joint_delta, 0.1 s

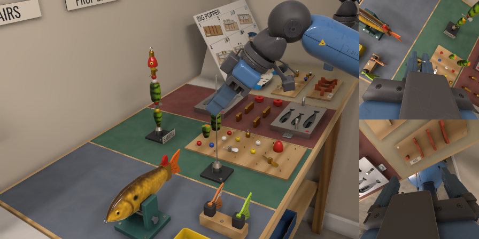R joints -31 23 88 0 -110 31, 496 32 121, 0 0 -100, 0 -100 0, 94. L joints 52 11 107 8 -80 -11, 431 623 179, 47 40 -79, 65 -76 0, 12. Torso joints 787. Base. Camera -66 1063 489, 73 -51 -46, -59 -80 -6

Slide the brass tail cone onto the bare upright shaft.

L501477443503580488497
